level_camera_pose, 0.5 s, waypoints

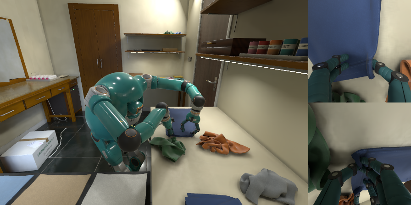R 122 525 803, 31 90 30, -13 -27 95, 0, tips 0 -4 145, 12 9 145, -12 5 147. L 243 524 823, -15 98 10, 87 18 -46, 50, tips 0 34 145, 12 -33 147, -12 -33 147. Base. Camera 1347, 0 36 93, 100 -1 0
R531631451531590530487473595000t500500500i500500500m500500500 L561631456485598510587518454050t500500500i500500500m500500500 B500500500

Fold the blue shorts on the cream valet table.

R531632451531590530487473595000t500528481i500482490m500476486 L559632456483598510586520454036t500495500i500510500m500508500
